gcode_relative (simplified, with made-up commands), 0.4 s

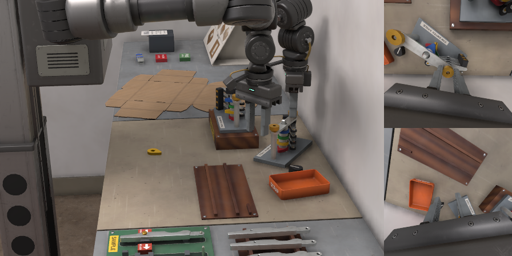R 502 -125 136, 0 0 -100, -64 77 0, 36. L 629 56 111, 0 0 -100, 20 98 0, 26. Base. Camera 264 -1599 730, 5 93 -37, 100 -6 -2

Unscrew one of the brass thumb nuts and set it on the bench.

T2 G91 G1 X0.0 Y0.0 Z0.0 A0.0 B0.0 C34.7 S15.8
